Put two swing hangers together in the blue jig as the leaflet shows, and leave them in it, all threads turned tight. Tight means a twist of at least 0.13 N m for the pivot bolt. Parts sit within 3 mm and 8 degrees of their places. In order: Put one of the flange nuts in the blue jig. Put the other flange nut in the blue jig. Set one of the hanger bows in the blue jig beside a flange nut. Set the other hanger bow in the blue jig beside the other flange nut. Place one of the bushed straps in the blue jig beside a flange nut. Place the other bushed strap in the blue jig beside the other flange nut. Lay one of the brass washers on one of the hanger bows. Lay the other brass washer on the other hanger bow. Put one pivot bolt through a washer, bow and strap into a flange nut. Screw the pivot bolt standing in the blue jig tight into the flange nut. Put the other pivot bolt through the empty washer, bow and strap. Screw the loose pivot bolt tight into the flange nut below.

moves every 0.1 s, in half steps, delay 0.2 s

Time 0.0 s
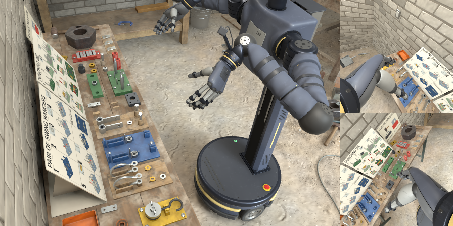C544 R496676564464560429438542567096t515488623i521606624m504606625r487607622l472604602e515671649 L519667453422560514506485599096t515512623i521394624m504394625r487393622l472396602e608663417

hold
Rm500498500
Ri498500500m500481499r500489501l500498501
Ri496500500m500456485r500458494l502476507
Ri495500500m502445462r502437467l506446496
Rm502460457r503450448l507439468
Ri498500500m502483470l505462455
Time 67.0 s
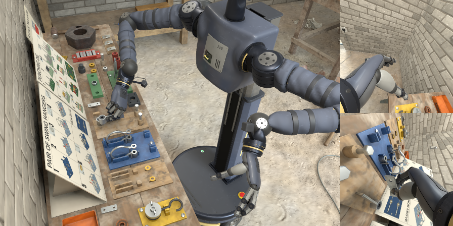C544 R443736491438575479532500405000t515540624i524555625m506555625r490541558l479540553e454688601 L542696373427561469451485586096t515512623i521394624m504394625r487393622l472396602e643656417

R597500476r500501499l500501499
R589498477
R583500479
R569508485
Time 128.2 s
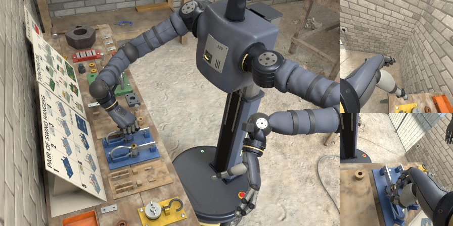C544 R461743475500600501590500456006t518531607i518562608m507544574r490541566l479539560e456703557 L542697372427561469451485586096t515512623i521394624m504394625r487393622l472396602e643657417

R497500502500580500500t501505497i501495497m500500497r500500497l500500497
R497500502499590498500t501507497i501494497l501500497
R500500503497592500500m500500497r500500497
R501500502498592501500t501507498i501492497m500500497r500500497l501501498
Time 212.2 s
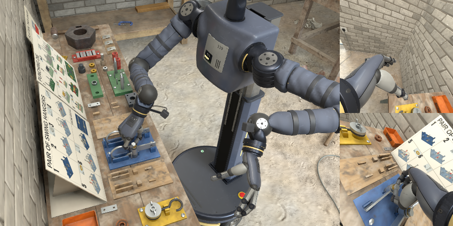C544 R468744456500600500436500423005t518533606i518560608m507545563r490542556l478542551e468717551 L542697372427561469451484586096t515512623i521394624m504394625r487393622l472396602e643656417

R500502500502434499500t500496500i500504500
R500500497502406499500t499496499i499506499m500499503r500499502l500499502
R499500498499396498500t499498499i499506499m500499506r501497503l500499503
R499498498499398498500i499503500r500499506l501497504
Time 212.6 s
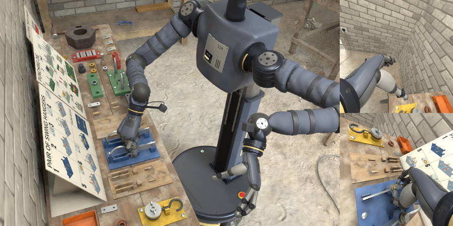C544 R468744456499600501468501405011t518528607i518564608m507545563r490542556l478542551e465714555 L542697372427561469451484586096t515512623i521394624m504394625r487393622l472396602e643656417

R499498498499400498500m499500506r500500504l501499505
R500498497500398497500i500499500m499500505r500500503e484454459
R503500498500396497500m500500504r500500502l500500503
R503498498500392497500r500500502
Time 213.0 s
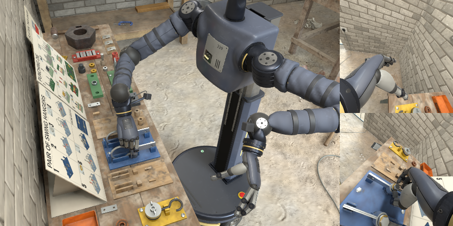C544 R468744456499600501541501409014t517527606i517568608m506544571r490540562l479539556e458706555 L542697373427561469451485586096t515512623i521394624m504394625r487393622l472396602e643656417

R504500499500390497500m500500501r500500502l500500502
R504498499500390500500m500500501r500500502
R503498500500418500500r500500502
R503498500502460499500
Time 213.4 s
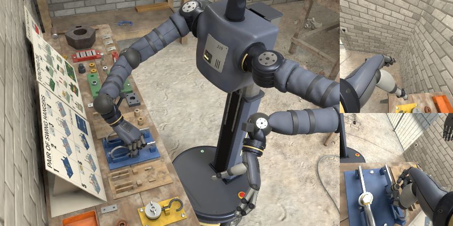C544 R468744455500600500594500466014t517527606i517567608m506544573r490540564l478539559e460698539 L542697372427561469451485586096t515512623i521394624m504394625r487393622l472396602e643656417

R500500503
hold
hold
hold
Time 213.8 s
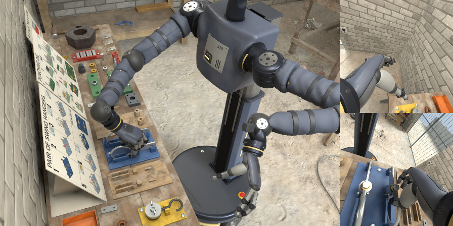C544 R469743455500600500600500493014t517527606i517567608m506544574r490540566l478539559e464693528 L542697372427561469451484586096t515512623i521394624m504394625r487393622l472396602e643656417

Rt501505500i501495500
hold
Ri500495500
Rt500502500i500495500
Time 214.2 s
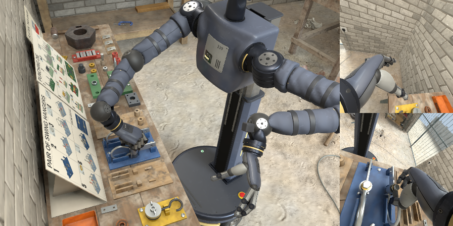C544 R469744455500600501600500493009t518530606i518564608m506544574r490540566l478539559e464693528 L542697372427561469451484586096t515512623i521394624m504394625r487393622l472396602e643656417

Rt499496500i500495500
R500500500498502501500t500498500i500499500
R500500500t500502499i500498498m500500499r500500499l501500499
R498500501500504500500t501507498i501495497m500500497r500500497l501500497
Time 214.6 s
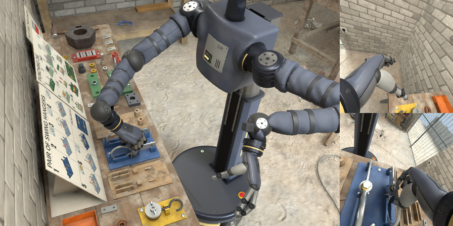C544 R469743455500600500600500492008t517529606i518560608m506544574r490540566l478539559e464693528 L542697372427561469451485586096t515512623i521394624m504394625r487393622l472396602e643656417

R498500501502514499500t500507497i501494496
R498500501500530500500t501506498i502492497m500500497r500500497l501500497e482508529
R498500501498562501500t501507498m500500497r500500497l500500498
R498500501498592501500i501492497m500500497l500500498
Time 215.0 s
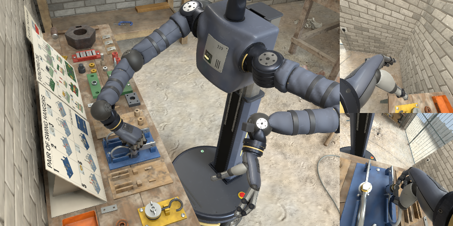C544 R469744455500600501599500485005t517532606i518559607m506544571r490540563l479539557e464693529 L542697372427561469451484586096t515512623i521394624m504394625r487393622l472396602e643656417

R497500502500608500500m500500497r500500497l500500498
R497500502499610498500t501506497m500500497l500501498
R500502503497606500500m500500497r500501497l500501498e500546573
R500502503497602500500e517554552
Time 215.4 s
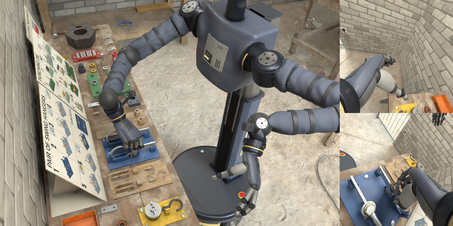C544 R468743455499600501568502427004t518532606i518559608m507544567r490540560l479540554e458699546 L542696373427561469451485586096t515512623i521394624m504394625r487393622l472396602e643656417

R498500501498602501500m500500497r500501498l500501498
R498500501498604501500
R500500503498606501500
R500500503500610500500m500501499r499501499l500501499
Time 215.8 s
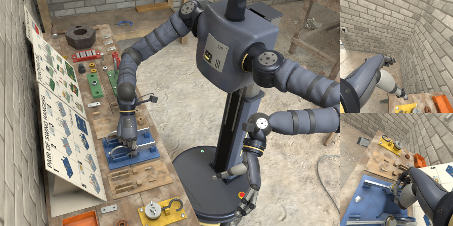C544 R468744456500600501499501400004t518533606i518559608m507544564r490541557l478541552e460708557 L542696372427561469451485586096t515512623i521394624m504394625r487393622l472396602e643656417

R501500502500588503500
R502500499500544503500
R500500500501512502500r500502499
hold
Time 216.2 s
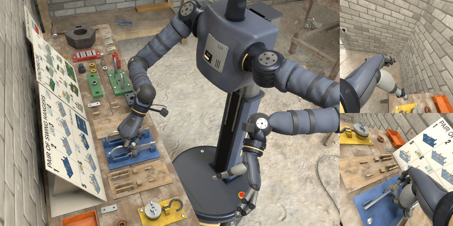C544 R468744456500600499437499423004t518533606i518559608m507545562r490542556l478542551e467716553 L542697372427561469451484586096t515512623i521394624m504394625r487393622l472396602e643656417

hold
hold
R500500500500498500500t500505498i501494497
R500500500500494500500t500502499i500498499
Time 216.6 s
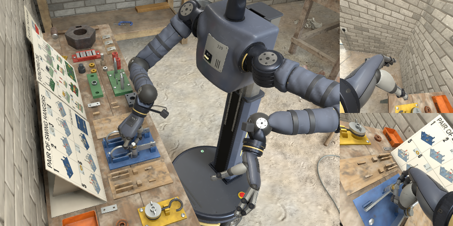C544 R468744456500600500435500424004t518533606i518559608m507545562r490543555l478542551e468717551 L542697373427561469451485586096t515512623i521394624m504394625r487393622l472396602e643656417

R500500500500482500500t500499500i500501500
R500500500502464499500t500497501i500502500
R499500498502434499500t500496500i500503500
R499500498500406500500t500495501i500504500
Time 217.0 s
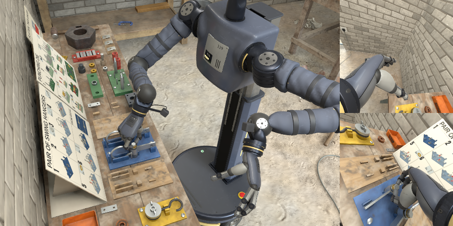C544 R468744456500600500443500418006t518532606i518561608m507545562r490543555l478542551e467716552 L542697372427561469451484586096t515512623i521394624m504394625r487393622l472396602e643656417

R499500498500396500500t499496499i499505499m500499505r500498504l500498504
R499498498499398498500t499498499m500499506l500499503
R499498498500400497500m500500507r500498506l501498505
R502500499500400497500m500500506r500499503l501499502
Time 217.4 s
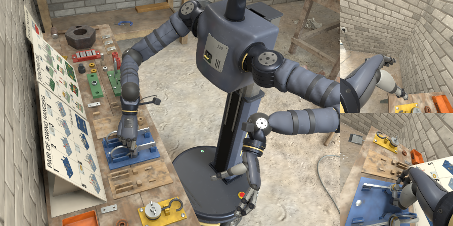C544 R468744456499600501506501400014t518526607i517566608m507544565r490542558l478541553e460709557 L542696373427561469451485586096t515512623i521394624m504394625r487393622l472396602e643656417

R503500498500396497500m500500505l500500502
R503500498499392498500r500500502l500500502e506456420
R503498498499390498500m500500502
R503498500500390500500r500500502
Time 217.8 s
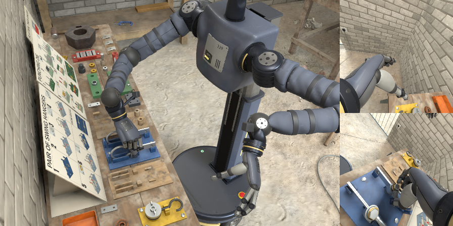C544 R468744455499600501573501431014t517526606i517567607m507544573r490541562l478540556e458702549 L542697372427561469451485586096t515512623i521394624m504394625r487393622l472396602e643656417

R504498502502418499500r500500502l500500502
R503498500502462499500r500500502
Rr500500502
Rl501500501
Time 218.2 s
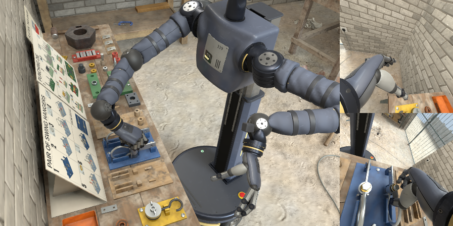C544 R469744455500600500600500491014t517526606i517567607m507544574r490541564l478540558e463693529 L542697372427561469451484586096t515512623i521394624m504394625r487393622l472396602e643656417

hold
Rl501499500
Rt500505500i500495500
hold
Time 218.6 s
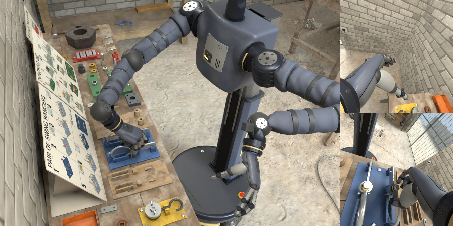C544 R469743455500600500600500492014t517526606i517567607m507544574r490541566l479540560e464692528 L542696373427561469451485586096t515512623i521394624m504394625r487393622l472396602e643656417

R498500501
Ri500495500
R500500500500506500500t500501500
R500500500498518501500t500502500i500498500
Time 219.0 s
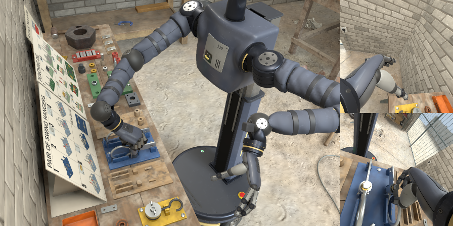C544 R469744455500600501600500492007t517531606i518563608m507544574r490541566l479539559e464692528 L542697372427561469451485586096t515512623i521394624m504394625r487393622l472396602e643656417

R498500501498534501500t500500499i500499499
R496500501500566500500t501503498i501496498m500500498r500500498l500501499e470524569
R496500501500596500500t501506497i501493496m500500497r500500497l500500497
R497500502500608500500m500500497l501500497
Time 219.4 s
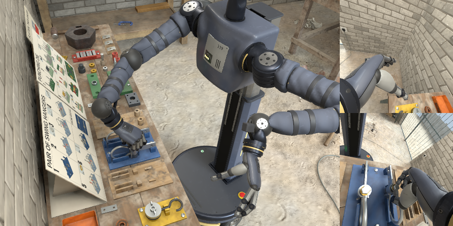C544 R469744455499600500596501473006t517531606i518561608m507544574r490541566l479539559e462694532 L542697372427561469451484586096t515512623i521394624m504394625r487393622l472396602e643656417

R500500503497606500500t501507498i501492497m500500497r500500497l501500497
R501500502497604500500m500500497r500500497e505546569
R501500502498602501500m500500497l500500498e519554548
R498500501498602501500t501507497m500500497r500500497l500500498
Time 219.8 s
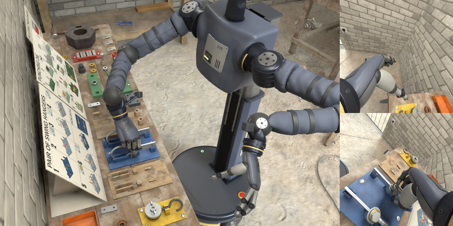C544 R468744455499600501550501413004t517533606i518560607m507544570r490540562l479539556e456701551 L542696373427561469451485586096t515512623i521394624m504394625r487393622l472396602e643657417

R498500501498602501500
R500500503498604501500m500500497r500501497l500501498
R501500502498608501500
R501498502498584501500m500500497l500501498
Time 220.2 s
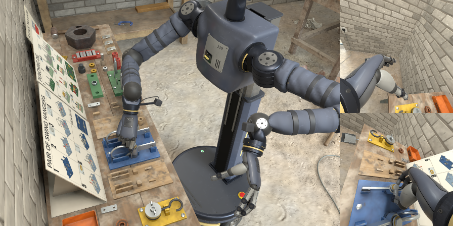C544 R468744456500600501478501403004t517533606i518560608m507544567r490540559l479539553e461710558 L542697373427561469451485586096t515512623i521394624m504394625r487393622l472396602e643656417

R500498500501540502500m500501498r499501498l500501499
hold
hold
hold
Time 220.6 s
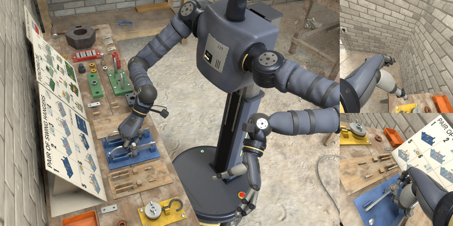C544 R468744456500600500436500424004t517533606i518560608m507544563r490542557l478541551e467716552 L542697372427561469451484586096t515512623i521394624m504394625r487393622l472396602e643656417

hold
Rt500505498i501494497r500501500
R500500500500494500500t500501499i500498499
R500500500500482500500t500499500i500501500r500499500
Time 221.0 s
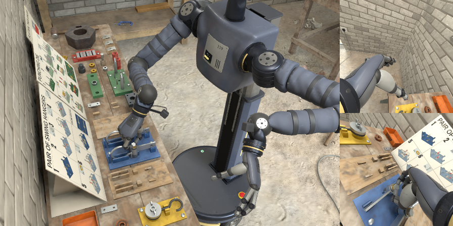C544 R468744456500600500436500423005t517533606i518560608m507545563r490542556l478541551e467716551 L542697372427561469451484586096t515512623i521394624m504394625r487393622l472396602e643656417

R500500500500464500500t500497501i500502500r500499500
R500500500500434500500t500496500i500503500
R499502498502406499500t499495501i499505500m500500501
R499500498500396497500t499496500i499505500m500499505r500499502l500499504
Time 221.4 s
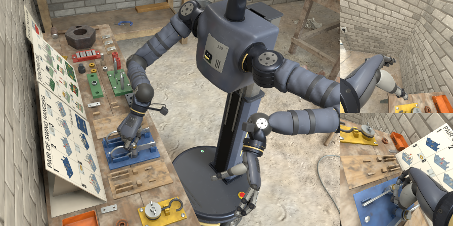C544 R468743456499600501452500412008t518531607i518562608m507545563r490541556l478541551e465715553 L542697372427561469451484586096t515512623i521394624m504394625r487393622l472396602e643656417

R499500498499398498500m500500506r500499506l500499503
R500500500499400498500t500500499i500502499m500500506r500499505l501499506e477456480
R502500499500400497500m500500506l501499504
R503498498500396497500r500500502l501499504
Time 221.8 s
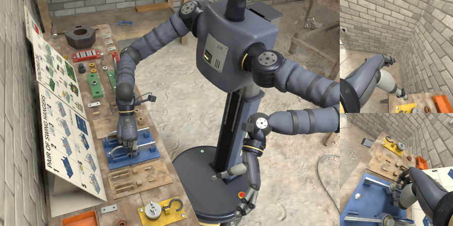C544 R468744456499600501524501403015t517526607i517567608m507544568r490540560l478540554e459707557 L542697373427561469451485586096t515512623i521394624m504394625r487393622l472396602e643656417

R503500498500392497500m499499503r500500502l500500502e512464417
R503500498499390498500r500500502
R503498500500390500500m500500501r500500502l500500501
R504498502500416500500r500500502
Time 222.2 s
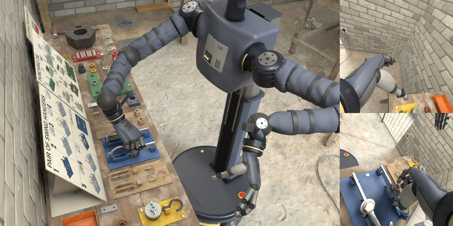C544 R468744455500600500585501447014t517527606i517568608m506544574r490540564l479539559e458699544 L542697372427561469451485586096t515512623i521394624m504394625r487393622l472396602e643656417

R503498500502460499500
Ri500499500
R498500504501500502500
hold
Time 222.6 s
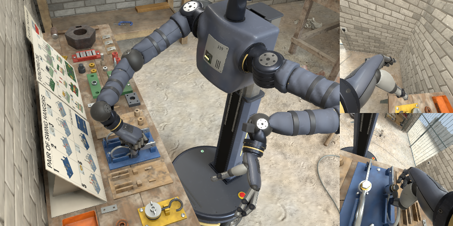C544 R469743455501600500600499493014t517527606i517568608m506544574r490540566l478539560e464692528 L542697372427561469451484586096t515512623i521394624m504394625r487393622l472396602e643656417

hold
hold
Rt501505500i501495500
R500500500500502500500
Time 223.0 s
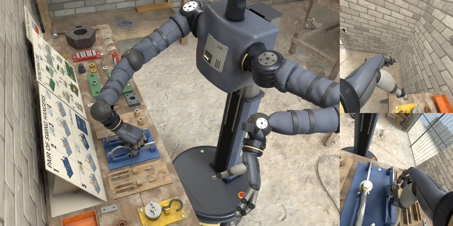C544 R469743455500600500600500493014t517527606i517567608m506544574r490540566l478539560e464692528 L542697372427561469451485586096t515512623i521394624m504394625r487393622l472396602e643656417

Ri500495500
R500500500500506500500t500502500i500495500
R500500500500516500500i500495500
R500500500500532500500t500498500i500499500e483510533
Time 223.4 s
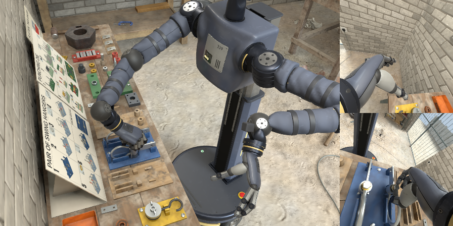C544 R469743455500600500600500491007t518531606i518562608m506544574r490540566l478539560e464692528 L542697372427561469451485586096t515512623i521394624m504394625r487393622l472396602e643656417

R497500500498564501500t500501498i500498498m500500499r500500499l501500499
R496502501498594501500t501505497i501496497m500500497r500500497l501500497
R495500504499604498500t501507497i501494497
R497500502499602498500m500500497r500500497l501500497
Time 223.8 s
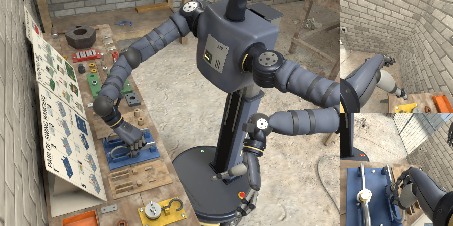C544 R468744455499600501590501457006t517531606i518560607m507544574r490540565l479539559e460695536 L542697372427561469451484586096t515512623i521394624m504394625r487393622l472396602e643656417

R501500502498600501500t501507498i502492497m500500497r500500497l501500497e497536568
R501500502498598501500m500500497e512546551
R498500501497598500500i501492497m500500497r500500497l500500498
R498500501498600501500
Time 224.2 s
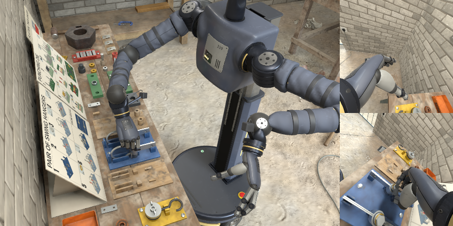C544 R468744455499600501537501407005t518532606i519560608m507544570r490540561l479539555e457702553 L542697372427561469451484586096t515512623i521394624m504394625r487393622l472396602e643656417

R501500502500604500500m500500497r500501497l500500498
R501500502500608500500
R498500501500594503500m500500497l500501498
R500498500500554503500
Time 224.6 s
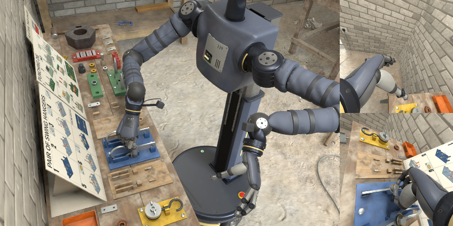C544 R468744456501600500464501407004t518532606i518560608m507544566r490540558l479539553e461711557 L542697373427561469451485586096t515512623i521394624m504394625r487393622l472396602e643656417

Rm500501498r500501499l500501499
hold
hold
Rr499502499l500501499
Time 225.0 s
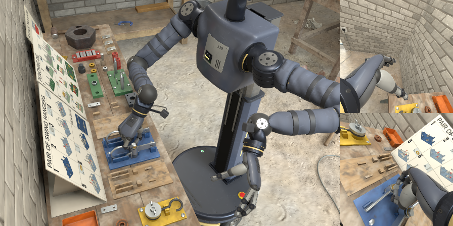C544 R468744456500600500435500424005t518532606i518560608m507544563r490541557l478540551e466715552 L542697372427561469451484586096t515512623i521394624m504394625r487393622l472396602e643656417

Rr499501500l500501500
Rt500503498i501496498
R498500501500498500500t500499500i500501500r501499500l500499501
R498500501500486500500t500498500i500502500r501499500
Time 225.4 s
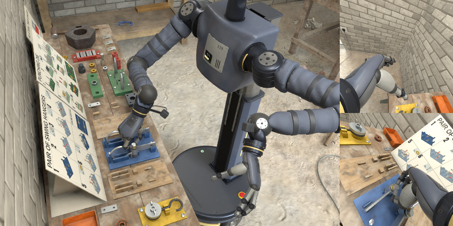C544 R468744456500600500435500424005t518532606i518560608m507545563r490542556l478541551e466715552 L542697372427561469451484586096t515512623i521394624m504394625r487393622l472396602e643656417

R498500501501472502500t500496501i500503500
R500500500501446502500t500496500i500503500
R502502499502416499500t499494501i499506500m500499503r500499502l501500502
R499500498500400497500t499497499i499505499m500499507r500499504l501499504
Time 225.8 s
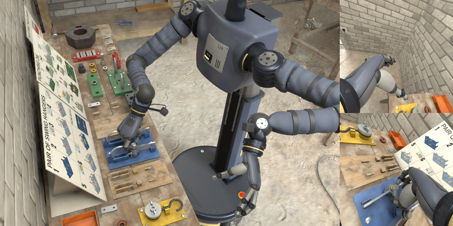C544 R468744456499600500448500415009t518529607i518563608m507545563r491541557l478540552e465714553 L542697372427561469451484586096t515512623i521394624m504394625r487393622l472396602e643656417

R499500498499400498500m500498507l500499503
R499498498499402498500t500501499m500500506r499500506l501498503
R500498497500404497500m500500504l501499503e486462468
R502498496500402497500m500501503r500500504
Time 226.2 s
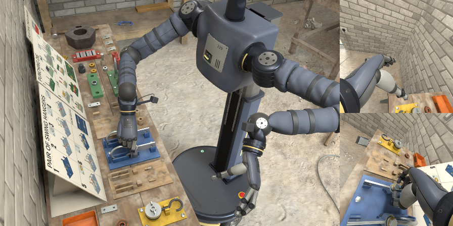C544 R468744456499600501516501401015t517525606i517568608m507543570r491540560l478539555e459707557 L542696373427561469451485586096t515512623i521394624m504394625r487393622l472396602e643656417

R503500498500398497500r500500502
R504500499499392498500l500500501e516462412
R503498500500390500500r500500501
R503498500500396500500
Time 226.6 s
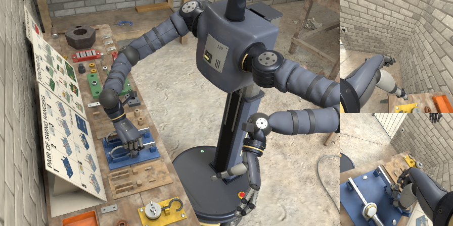C544 R468744455500600501578501437015t517526606i517568608m507544574r490540565l479538558e458700547 L542697372427561469451485586096t515512623i521394624m504394625r487393622l472396602e643656417

R503498500502434499500l500501501
hold
R500500503501496502500m500500501
hold
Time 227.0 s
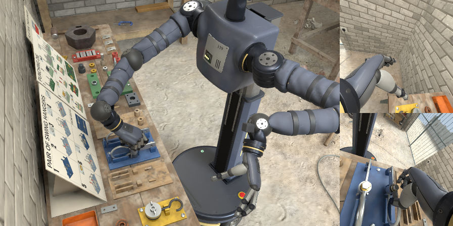C544 R469743455500600500600500492015t517526606i517568608m507544574r490540566l479539559e463692528 L542697372427561469451484586096t515512623i521394624m504394625r487393622l472396602e643656417

Rt500504500i500496500
R500502500t500505500i500495500
hold
Ri501495500
